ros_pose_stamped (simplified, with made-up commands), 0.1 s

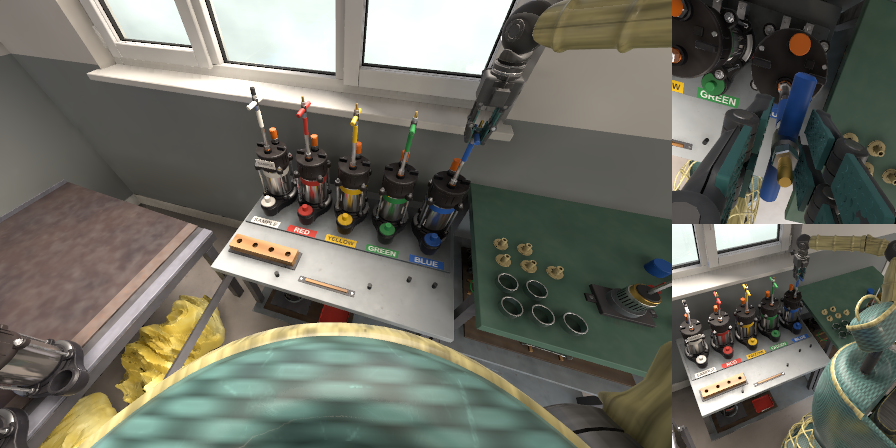R 761 -369 467, 0 0 -100, -27 -96 0, 28. Base. Camera 127 2 822, 64 2 -77, 3 -100 0
pose: {position: {x: 0.7609, y: -0.3692, z: 0.4671}, orientation: {x: -0.990, y: 0.139, z: 0.002, w: 0.002}}
gripper: {position: 0.0280}
base: {forward: 0.0000, left: 0.0000, turn_left: 0.000}

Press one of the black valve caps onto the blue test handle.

pose: {position: {x: 0.7604, y: -0.3693, z: 0.4671}, orientation: {x: -0.990, y: 0.140, z: 0.002, w: 0.002}}
base: {forward: -0.0001, left: 0.0000, turn_left: 0.000}
